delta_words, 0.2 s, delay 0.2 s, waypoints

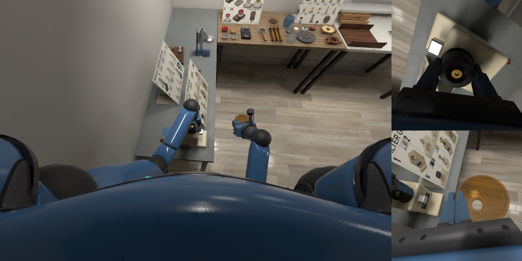R 212 679 358, -19 71 68, 97 0 26, 4. L -21 794 389, 0 100 0, -98 0 -22, 59. Base. Camera 988, 0 91 42, 100 0 0

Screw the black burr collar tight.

R right 0 tipaway 0 L right 0 cw 50 close 11 B500500500
